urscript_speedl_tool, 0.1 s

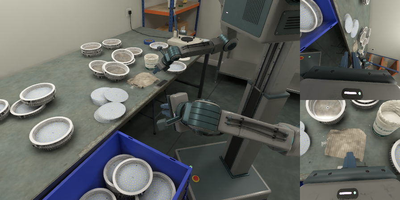R 29 579 1106, -53 77 36, 56 0 83, 0. L 51 409 503, -39 51 77, -20 -86 47, 12. Camera 1412, 0 59 81, 100 1 0

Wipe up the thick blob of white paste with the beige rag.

speedl(in_tool([-0.056, 0.085, 0.073, 0.00, 0.00, 0.00]), a=5) # right
rq_move(255) # right
speedl(in_tool([-0.002, 0.002, 0.002, 0.00, 0.00, 0.00]), a=5) # left
rq_move(226) # left
